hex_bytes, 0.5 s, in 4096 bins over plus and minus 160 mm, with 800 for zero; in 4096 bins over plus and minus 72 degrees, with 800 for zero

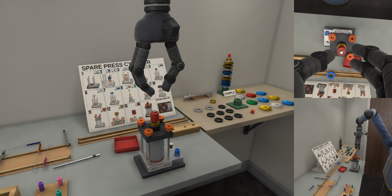R 24 154 485, 0 100 0, -93 0 -36, 28, tips 0 -26 176, 15 25 178, -15 25 178. Base. Camera 1234, -1 36 93, 100 2 0

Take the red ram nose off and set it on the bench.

6C67C6AEE8008047FFD06800800800800800800800800800800800800
